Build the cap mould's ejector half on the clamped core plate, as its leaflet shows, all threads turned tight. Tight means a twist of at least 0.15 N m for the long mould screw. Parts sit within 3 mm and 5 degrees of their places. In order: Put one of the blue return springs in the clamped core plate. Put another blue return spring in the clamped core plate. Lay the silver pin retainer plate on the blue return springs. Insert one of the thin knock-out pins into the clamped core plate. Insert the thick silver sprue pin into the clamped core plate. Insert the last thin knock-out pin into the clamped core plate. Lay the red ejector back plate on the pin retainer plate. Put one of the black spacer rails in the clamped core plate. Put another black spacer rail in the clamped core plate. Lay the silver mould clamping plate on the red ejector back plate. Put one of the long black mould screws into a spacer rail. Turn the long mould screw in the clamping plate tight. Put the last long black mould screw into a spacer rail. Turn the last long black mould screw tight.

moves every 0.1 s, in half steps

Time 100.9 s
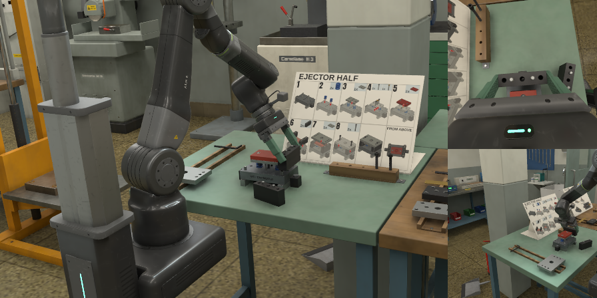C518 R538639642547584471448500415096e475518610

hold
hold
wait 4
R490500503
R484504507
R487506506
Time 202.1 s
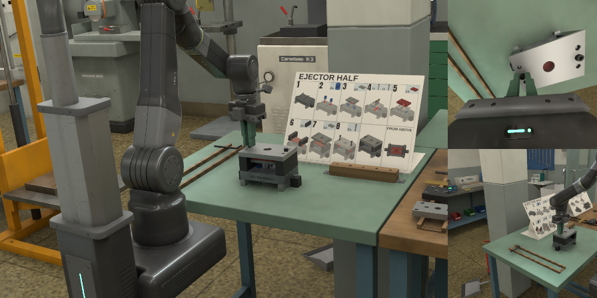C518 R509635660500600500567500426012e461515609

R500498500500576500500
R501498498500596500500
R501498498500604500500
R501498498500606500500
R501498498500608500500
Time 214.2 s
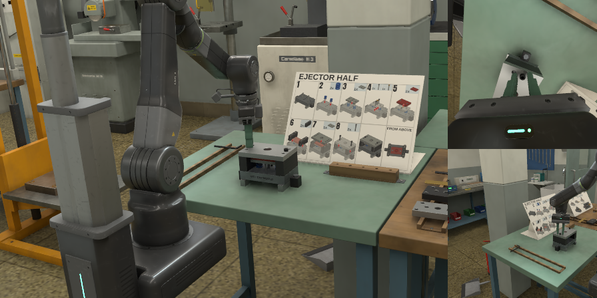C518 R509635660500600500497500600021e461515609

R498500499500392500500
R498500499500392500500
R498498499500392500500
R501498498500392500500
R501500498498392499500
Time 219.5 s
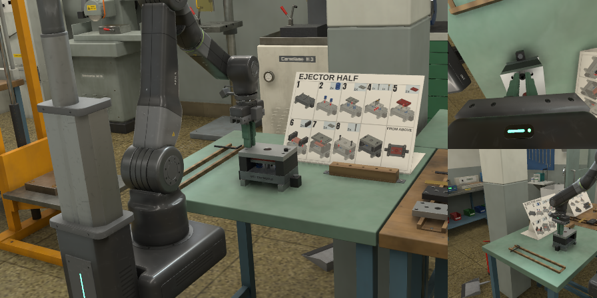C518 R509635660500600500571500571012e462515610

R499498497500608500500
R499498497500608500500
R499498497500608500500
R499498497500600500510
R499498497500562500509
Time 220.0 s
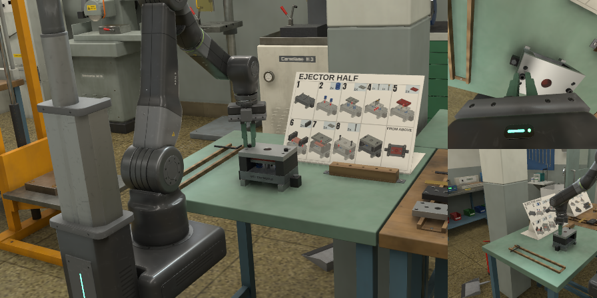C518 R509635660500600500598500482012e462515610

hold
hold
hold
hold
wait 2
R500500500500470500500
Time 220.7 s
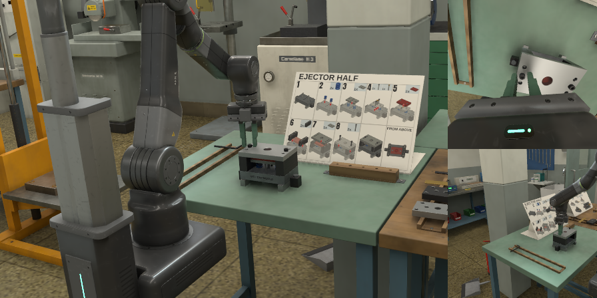C518 R509635660500600500598500479021e462515609

R500500500500438500500
R498500499500426500500
R498498499500422500500
R498498499500410500500
R498500499500398500500
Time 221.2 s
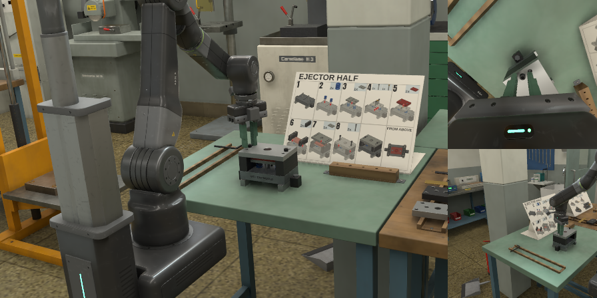C518 R509635660500600500582500557021e462515610

R501500498500394500500
R501498498500392500500
R498498499500392500500
R498500499500392500500
R499500497500392500500
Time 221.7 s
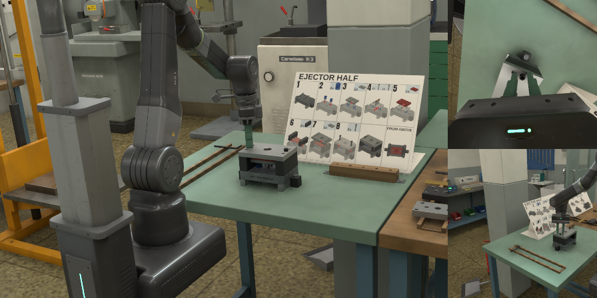C518 R509635660500600500494500600021e462515610

R501500498500394500500
R500498500500394500500
R498498499500392500500
R498498499500392500500
R499500497500392500500
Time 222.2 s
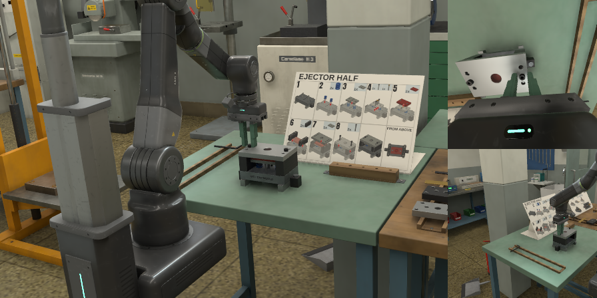C518 R509635660500600500411500546021e461515609

R501500498500392500500
R500500500500392500500
R498498499500392500500
R498498499500392500500
R499500497500392500500
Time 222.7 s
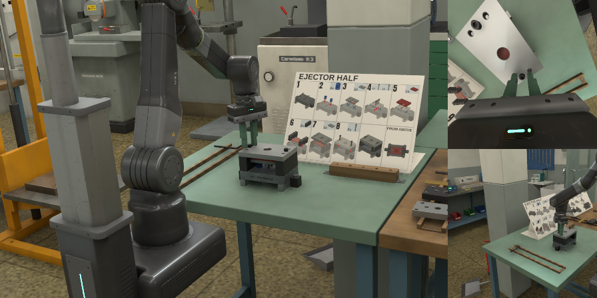C518 R509635660500600500415500447021e462515609

R501500498500394500500
R500498500500394500500
R498498499500392500500
R498500499501392498500
R501500498501392498500
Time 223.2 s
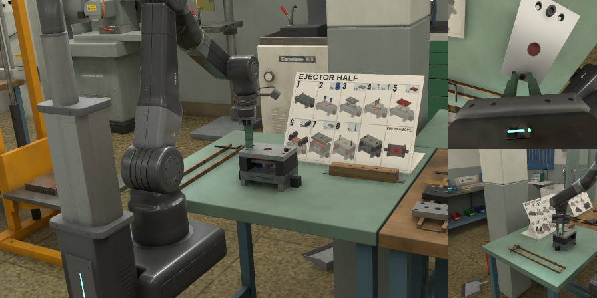C518 R509635660500600500501500400021e462515610

R499498497500392500500
R498498499500400500500
R500500500500438500500
hold
R499500497500498500500
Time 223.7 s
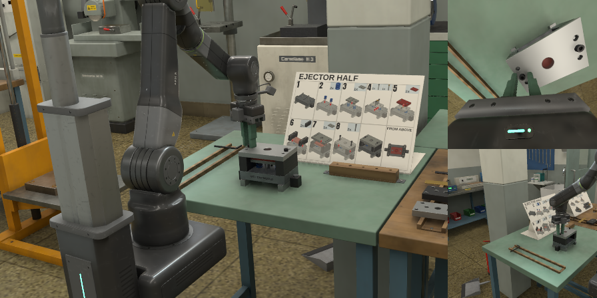C518 R509635660500600500556500417021e462515610

R499498497500500500479
hold
hold
hold
hold
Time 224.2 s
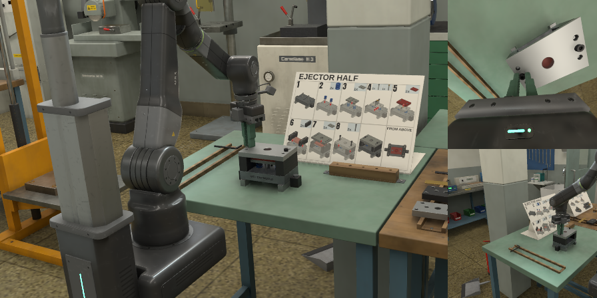C518 R509635660500600500556500417012e462515610

hold
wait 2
R499500497500530500500
R499500497500562500500
R499500497500574500500
R499500497500580500500
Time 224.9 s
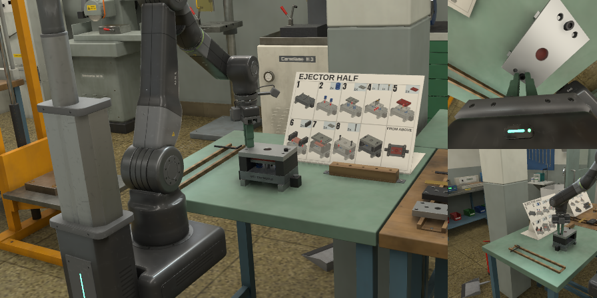C518 R509635660500600500514500401012e462515610

R501500498500590500500
R501500498500602500500
R499500497500606500500
R499500497500608500500
R499500497500608500500
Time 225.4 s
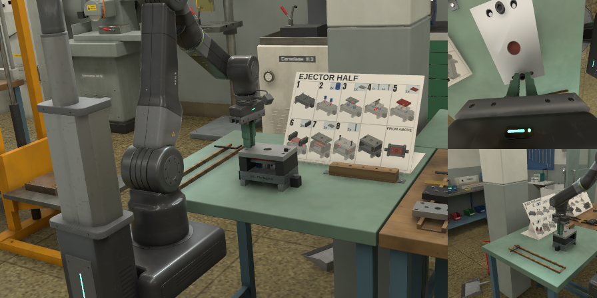C518 R509635660500600500425500433012e462515610

R499500497500608500500
R499500497500608500500
R499500497500606500500
R499500497498606499500
R499500497500608500500
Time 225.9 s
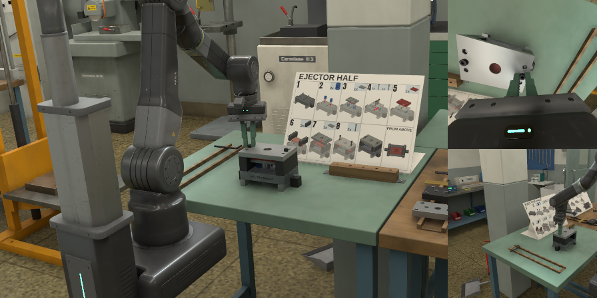C518 R509635661500600500404500529012e462515610

R499500497500608500500
R499500497500608500500
R499500497500608500500
R499500497500608500500
R499500497500608500500
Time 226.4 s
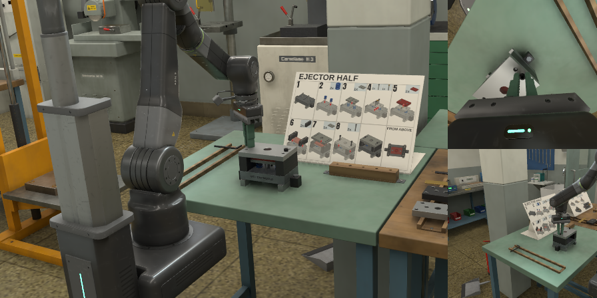C518 R509636660500600500476500597012e462515610

R499500497500608500500
R499500497500608500500
R499500497500606500500
R499500497500606500500
R498500499500608500500
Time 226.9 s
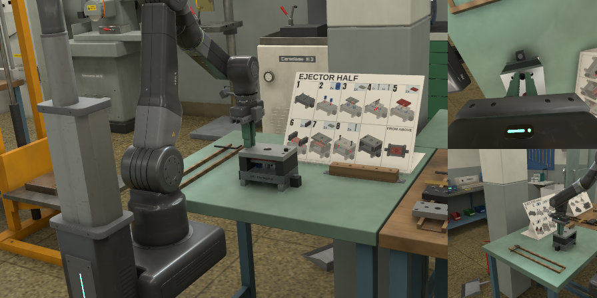C518 R509636660500600500571500571012e462515610

R498500499500608500500
R498500499500608500500
R499500497500608500500
R499500497500602500500
R498500499501564498500
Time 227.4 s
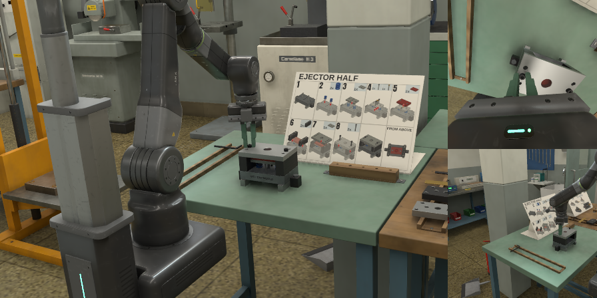C518 R509636660500600500598500482013e462515610

hold
hold
hold
R498498499502500501513
hold
R498498499500500500500
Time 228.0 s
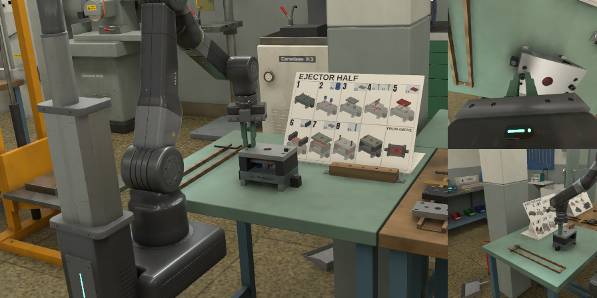C518 R509636660500600500598500479012e462515609

hold
hold
hold
R501500498
hold
hold
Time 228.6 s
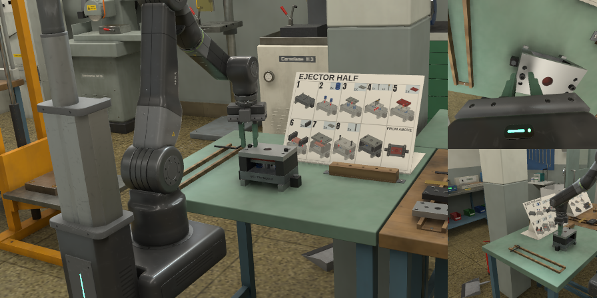C518 R509636660500600500598500479025e462515610

hold
R497476501500496500500
R496458505500488500500
R492468520500460500500
R487490538500430500500
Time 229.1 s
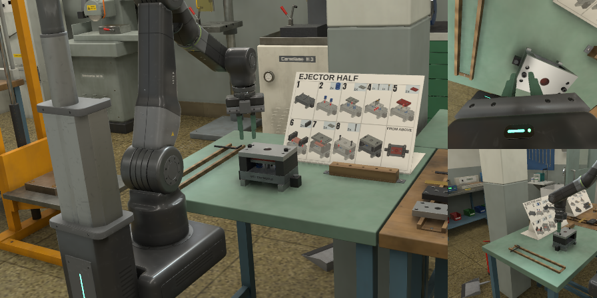C518 R507630664500600500600500501025e460514607

R485504548498416499500
R486510546496412499500
R485512544494410498500
R486512542493410497497
R486510540491412496500
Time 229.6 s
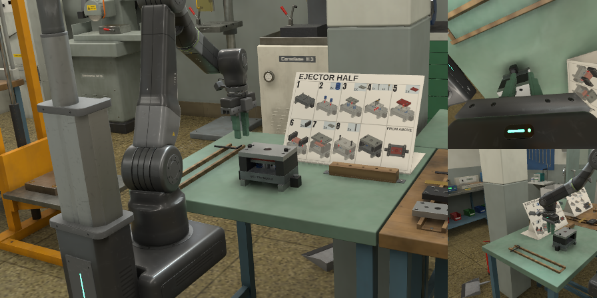C518 R503633676504600496565501576025e460517617

R490510537491412494497
R491512535490412494497
R491510535488414491500
R491510533487414490500
R491510533487414490500
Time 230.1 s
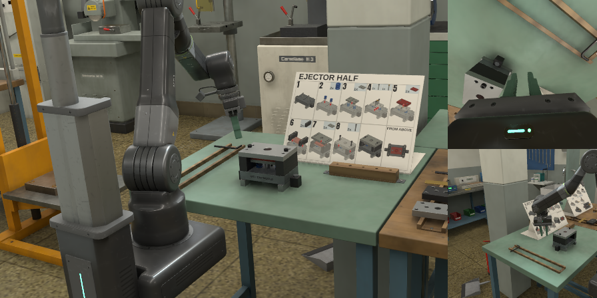C518 R501636686517598492488510599022e458520626

R493510534487416489500
R493510534487416489500
R493510534485416488500
R492510536486416486500
R491510539488416487500
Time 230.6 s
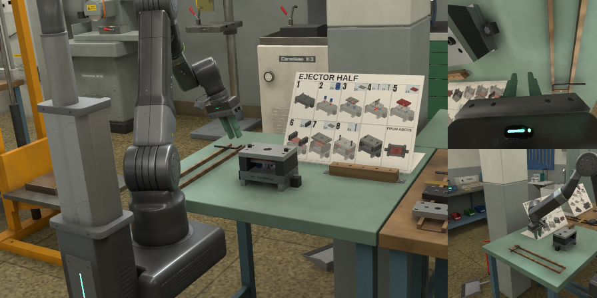C518 R499639697532595500423527558022e455523632

R490510541488416487500
R489512543488416487500
R487514544490416487497
R487514549492416488497
R486516552492418488497
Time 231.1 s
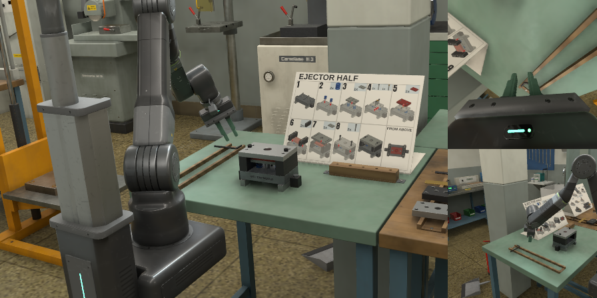C518 R495643710537591519410540482019e453525636

R483518554494418487500
R482520555497418486500
R486522552499426487500
R487524549501436487500
R492522538502454490500
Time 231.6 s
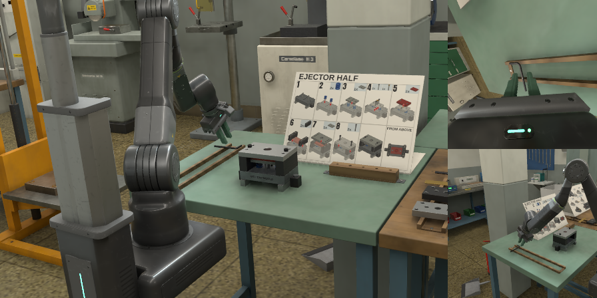C518 R491650725528588539447548430019e454530643

R499520525502472494500
R502512512503486497500
hold
hold
hold
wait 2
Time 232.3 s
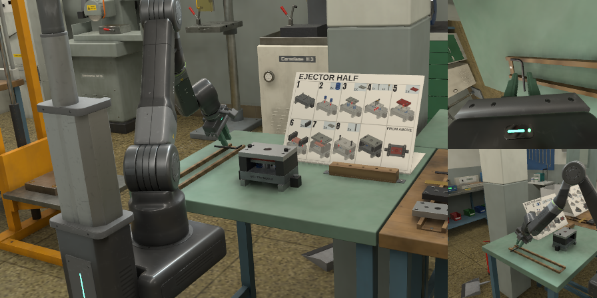C518 R491652727526586543455550426019e455532646

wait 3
R507516505
R513532511
R514536514
R510528513
R504514506
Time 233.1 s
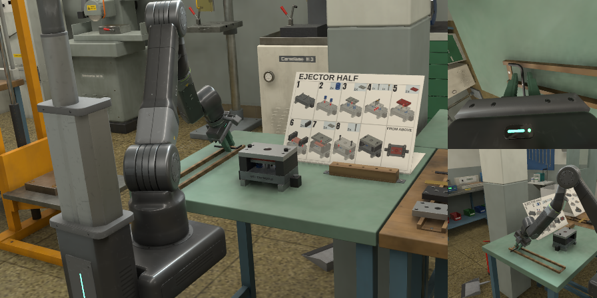C518 R493659731526587543455550426019e458537652

hold
hold
R501498496500502500481
hold
R501498498500500500500
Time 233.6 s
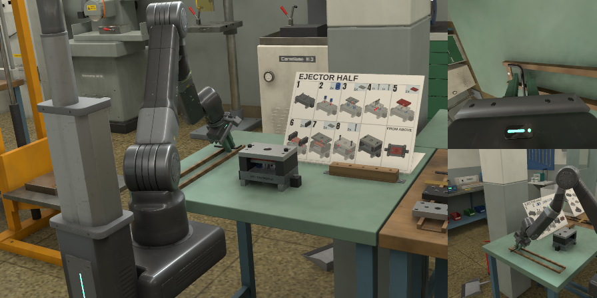C518 R494660731526587543454550426006e458538653

hold
hold
hold
R499490497
R500478496
R502468479495496496500
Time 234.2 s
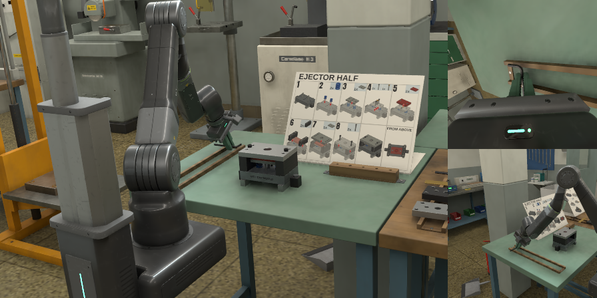C518 R494658731526587543454550426006e458536651

R506460457488490491500
R510454425479484487500
R515452401468480483500
R517456393454470480500
R516462394443460480500
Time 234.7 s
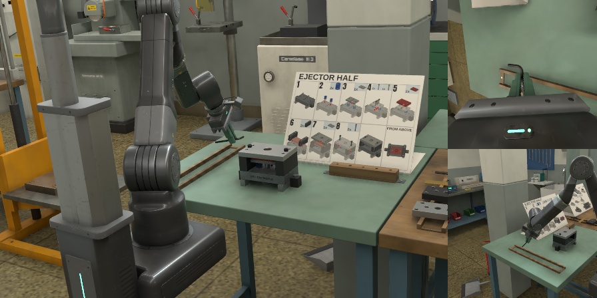C518 R497646710532591526476535409006e455526637

R512468410442452477500
R511474429445444476500
R511478444447436477500
R513480451449434476500
R511480455452434475500
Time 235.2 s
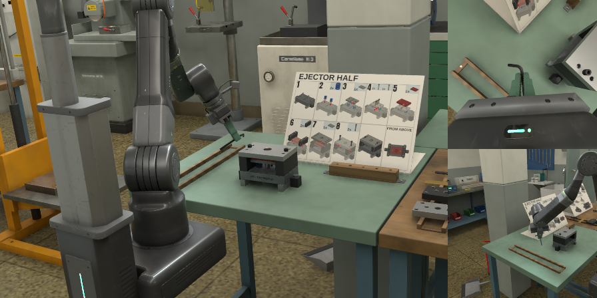C518 R501639691547588501532484406006e453522630

R511478455453434473500
R511476451451436472500
R515472441449442471500
R517466425445450470500
R518460410446460468500
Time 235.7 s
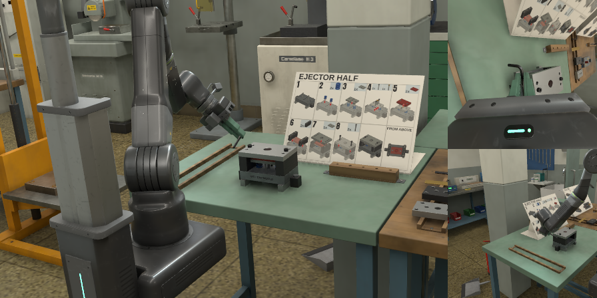C518 R505632676570571495562435456006e450519624

R518456404452472468500
R518456406459484473500
R512466425471494480500
R507478449483498489500
R501494475491506494500
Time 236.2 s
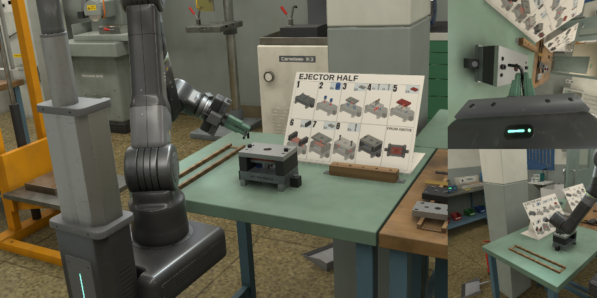C518 R509622655585551487550414491006e449516615

R499504491498512499500
R498506499500510500500
R498504499500506500500
hold
hold
